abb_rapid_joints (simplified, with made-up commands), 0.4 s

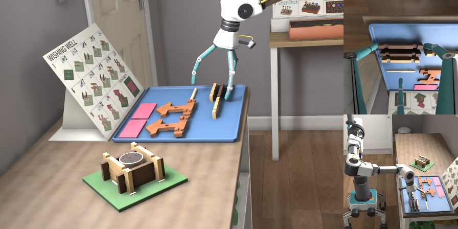R joints 68 92 -81 110 78 -61 -37, 489 -577 836, 25 -1 -97, 50 86 12, 148, tips 0 -81 199, 70 40 200, -70 41 200. Torso joints 330. Base. Camera 315 948 1383, 20 -90 -38, -98 -18 -10
MoveAbsJ [67.8,91.5,-81.3,110.0,78.1,-60.9,-37.1], v10, fine, tool0;
g_MoveTo 148.3;
Set_thumb [0.0,-80.7,199.4];
Set_index [69.7,39.9,199.5];
Set_middle [-69.6,40.6,199.7];
Set_torso [330.0];
Set_base [0.0,0.0,0.0];

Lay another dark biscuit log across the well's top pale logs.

g_MoveTo 133.4;
Set_thumb [0.0,-75.0,199.6];
Set_index [63.8,36.4,199.5];
Set_middle [-58.5,33.6,199.7];
Set_base [0.0,-0.1,0.0];
